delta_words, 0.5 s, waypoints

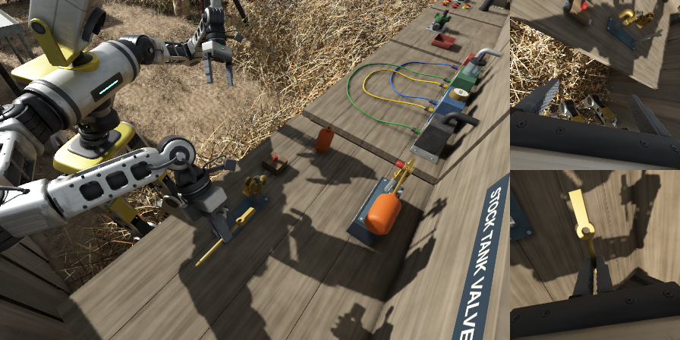R -29 517 252, 44 82 -37, 63 -57 -53, 7. L -87 493 831, 13 77 -62, -52 -48 -70, 110. Base. Camera 731, 6 76 65, 100 -8 0

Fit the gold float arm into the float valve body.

R right 10 up 47 away 69 tipnear 14 tipright 17 close 7 L right 1 down 4 near 1 tipnear 1 tipright 1 B499500500
